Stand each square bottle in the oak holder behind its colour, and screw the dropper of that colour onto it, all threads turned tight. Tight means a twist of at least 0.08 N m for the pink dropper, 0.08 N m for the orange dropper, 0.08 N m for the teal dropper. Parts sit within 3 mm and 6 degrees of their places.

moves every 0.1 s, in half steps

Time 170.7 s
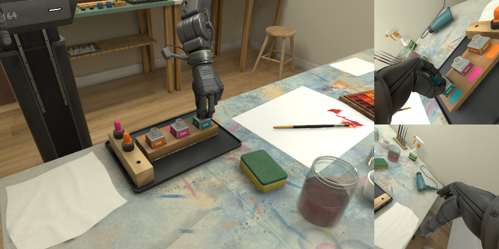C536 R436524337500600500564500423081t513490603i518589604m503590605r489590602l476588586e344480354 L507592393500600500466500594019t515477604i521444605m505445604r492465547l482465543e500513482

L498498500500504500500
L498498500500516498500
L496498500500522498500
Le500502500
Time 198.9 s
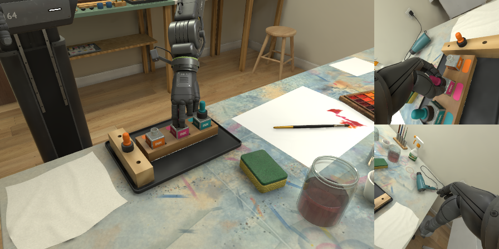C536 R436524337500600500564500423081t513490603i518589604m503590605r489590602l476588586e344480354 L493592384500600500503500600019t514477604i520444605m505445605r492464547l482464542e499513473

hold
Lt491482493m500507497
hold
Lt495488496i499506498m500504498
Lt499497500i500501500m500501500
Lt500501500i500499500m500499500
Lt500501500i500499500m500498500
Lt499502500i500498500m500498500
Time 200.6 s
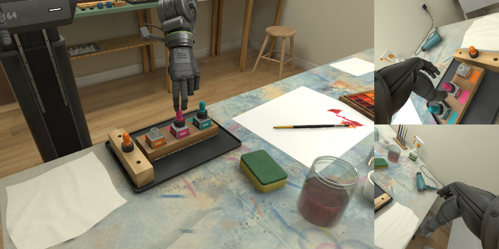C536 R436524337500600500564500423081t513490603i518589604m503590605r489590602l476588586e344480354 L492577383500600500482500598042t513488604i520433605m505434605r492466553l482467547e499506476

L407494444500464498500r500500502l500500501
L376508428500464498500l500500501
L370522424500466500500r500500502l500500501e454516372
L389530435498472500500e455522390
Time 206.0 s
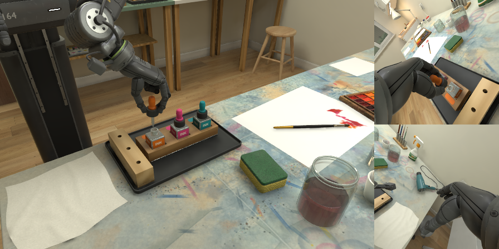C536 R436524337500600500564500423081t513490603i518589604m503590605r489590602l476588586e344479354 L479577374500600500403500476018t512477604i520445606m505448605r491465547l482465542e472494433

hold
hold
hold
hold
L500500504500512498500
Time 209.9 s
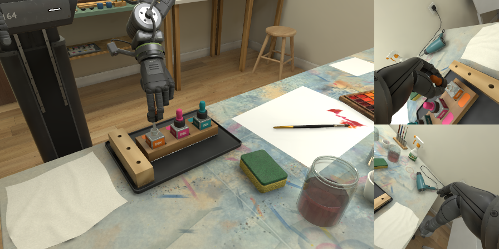C536 R436524337500600500564500423081t513490603i518589604m503590605r489590602l476588586e344479354 L479581375503600491470510595018t511477604i520445606m505448605r491464547l482465542e496505464

L500514502
L500514502
L500514502
L498514502t504481494m500508496
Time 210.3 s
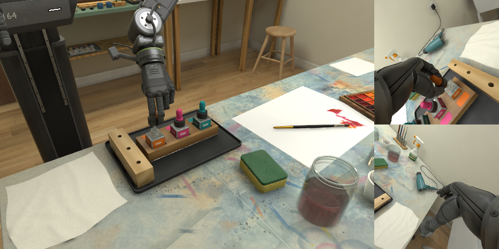C536 R436524337500600500564500423081t513490603i518589604m503590605r489590602l476588586e344479354 L480584375503600491470510595018t511477604i520445606m505448605r491464547l482465542e496507464

L498514502
L498514502
L498514502
L498514502
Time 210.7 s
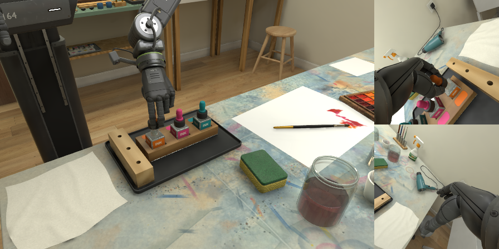C536 R436524337500600500564500423081t513490603i518589604m503590605r489590602l476588586e344479354 L479586375503600491470510595018t512477604i520445606m505448604r491464547l482465542e496509463

L498514502
L498512502
L500512500
L500514500e498506492
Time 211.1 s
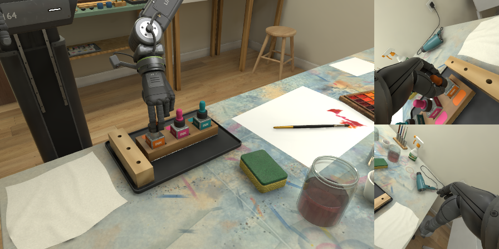C536 R436524337500600500564500423081t513490603i518589604m503590605r489590602l476588586e344479354 L479589375503600491470510595018t512477604i520445606m505448604r491464547l482465542e496511463

L500512502
L498508502
hold
hold
hold
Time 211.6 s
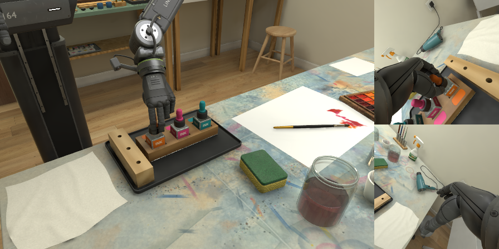C536 R436524337500600500564500423081t513490603i518589604m503590605r489590602l476588586e344479354 L480590375503600491470510595018t512477604i520445606m505448604r491464547l482465542e496511462

R477500483 Lt501488497i499508498m500504499
R454500466 Lt500498500i500501500m500501500
R442498455 Lt500501500i500499500m500499500
R442498457 Lt500502500i500499500m500499500
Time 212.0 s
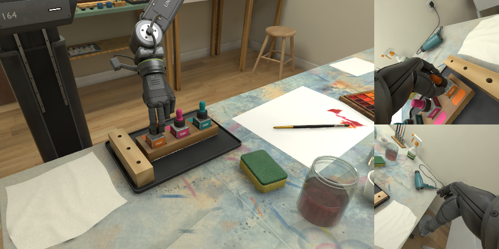C536 R431524333500600500564500423081t513490603i518589604m503590605r489590602l476588586e339481353 L480590375503600491470510595020t512478605i520443606m504447605r491464547l482465542e496511462

R454498466 L498500502t500502500i500498500m500498500
R467498476 L498494502t500502500i500498500m500498500
R481498487 L498478502t500507500i499493500m500491500r500501502l500500501
L498456502t501508500i499491499m500487500r500502503l500501504
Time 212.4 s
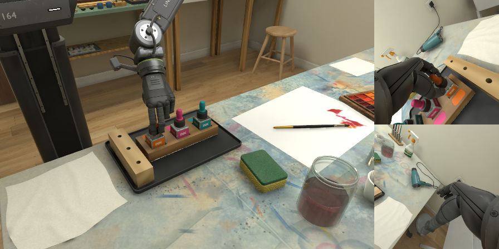C536 R424524328500600500564500423081t513490603i518589604m503590605r489590602l476588586e333484353 L479589375503600491470510595027t512481605i520440606m504443605r491464548l482465543e496511463

L500428502500496500500i500493499m501490500r500502505
L500410502500490500500r500500504l501501505e494440508
L500422502500472502500r500500502e490450494
L498444502502452502500r500500502l501501503
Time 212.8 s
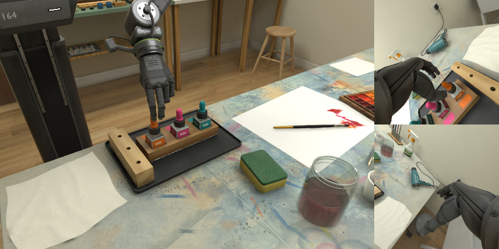C536 R424524327500600500564500423081t513490603i518589604m503590605r489590602l476588586e333484353 L480577375503600491464510593042t513488605i520433605m505433605r491466553l482467548e495503464

L496472500502434504500
L498486498502424504500r500500502
L498496500502420504500i500501500l500500501e473502439
L498498500502418504500r500500501
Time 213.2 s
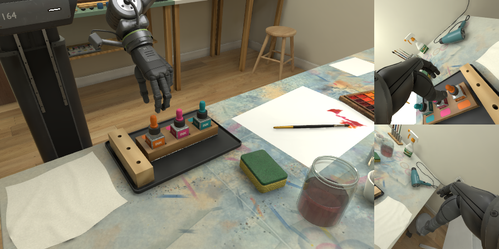C536 R424524327500600500564500423081t513490603i518589604m503590605r489590602l476588586e333484353 L479574375503600493431507572042t513488605i520433605m505433605r491466555l482468550e493501458

L496500500504418504500e454480426
L496500500504418506500e442464421
L496498500504418504500e430448419
L498496500502418504500e424452422
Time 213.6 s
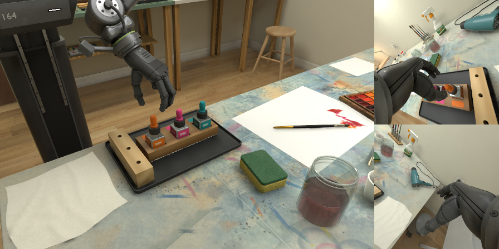C536 R424524327500600500564500423081t513490603i518589604m503590605r489590602l476588586e333484353 L479574375502600497406503534042t513488605i520434605m505433605r491466555l482468550e485497446

L500498500502418504500e431472429
L500502500502420504500e435486437
L500510502502434504500
L498516500502452502500
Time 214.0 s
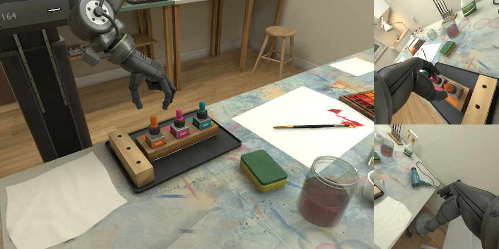C536 R424524327500600500564500423081t513490603i518589604m503590605r489590602l476588586e333484353 L479575374501600499400501490042t513488605i520434605m505433605r491466555l482468550e474493436

L498518502502470502500e477516473
L500514502502482500500
L500508502500490500500
hold
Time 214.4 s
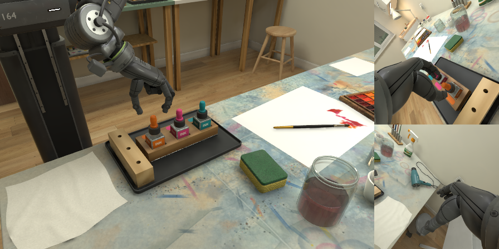C536 R424524327500600500564500423081t513490603i518589604m503590605r489590602l476588586e333484353 L479577374500600500403500476042t513488605i520434605m505433605r491466555l482468550e471495432

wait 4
R500498504
R500498506
hold
hold
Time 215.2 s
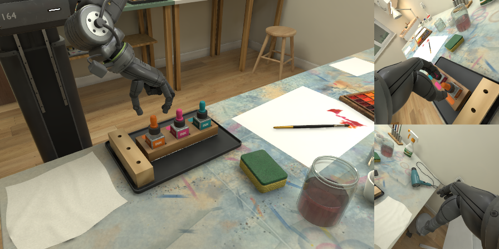C536 R424524328500600500564500423081t513490603i518589604m503590605r489590602l476588586e333484353 L479578374500600500403500476042t513488605i520434605m505433605r491466555l482468550e471495432

hold
L500518504
L500538504
L500554506
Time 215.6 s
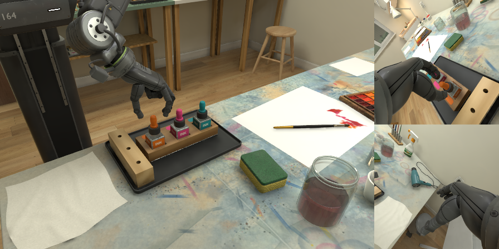C536 R424524328500600500564500423081t513490603i518589604m503590605r489590602l476588586e333484353 L479581374500600500403500476042t513488605i520434605m505433605r491466555l482468550e471497432

L500558504
L500550504
L500538502
L500522504
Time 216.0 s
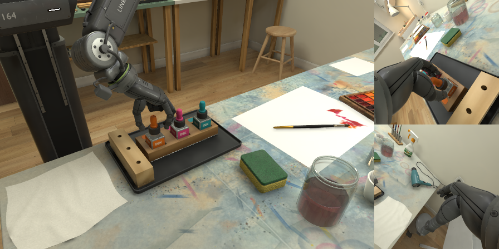C536 R424524328500600500564500423081t513490603i518589604m503590605r489590602l476588586e333484353 L479589374500600500403500476042t513488605i520434605m505433605r491466555l482468550e471503430

hold
hold
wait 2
Lt500494500i500505500m500505500
Lt500489500i500511500m500510500
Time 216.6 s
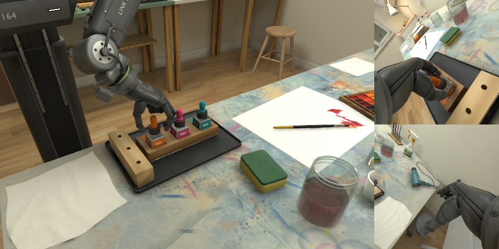C536 R424524328500600500564500423081t513490603i518589604m503590605r489590602l476588586e333484353 L479590375500600500403500476040t513487605i520435605m505434605r491466555l482468550e471503430

Lt500488500i500512500m500511500
Lt500489500i500511500m500511500
Lt500497499i499500500m500500499
L500498502500510500500t501490496i499503498m500501498r500500498l500500498e498494500
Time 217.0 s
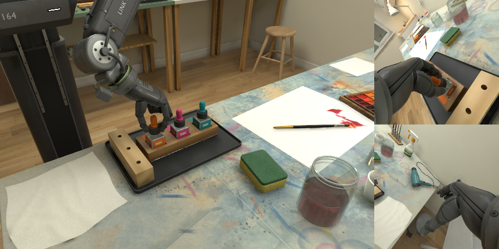C536 R424524328500600500564500423081t513490603i518589604m503590605r489590602l476588586e333484353 L479590375500600500403500476022t513479605i521444606m505444605r491466555l482468550e471503430

L500500502500546500500t502483494i498505497m499503497l501500498e515482517
L500498504500590502500t501489497i499506498m500504499r500500498e550488548
L500498504500624502500t501489497i499509498m500506499r500500498l501499498e578496576
L498498504500642502500t500488497m500507499r500500498l501500498e599522603
